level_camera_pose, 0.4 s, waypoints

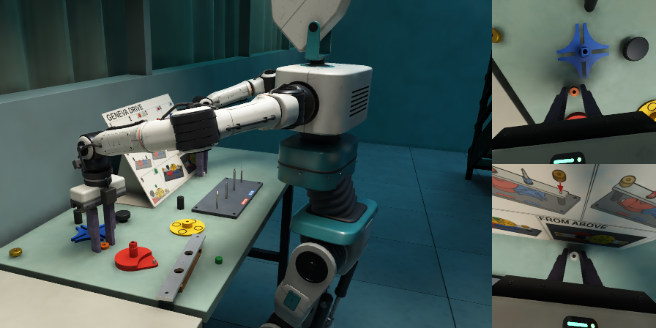R -152 526 1492, 0 100 0, 27 0 96, 31. L -346 529 931, 0 100 0, 52 0 86, 33. Base. Camera 541, 1 31 95, 100 -3 0
R462631623500600500527500596031 L414632483500600500552500586033 B500500500

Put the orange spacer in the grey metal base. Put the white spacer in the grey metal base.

R462631623500600500527500596001 L414632483500600500552500586000
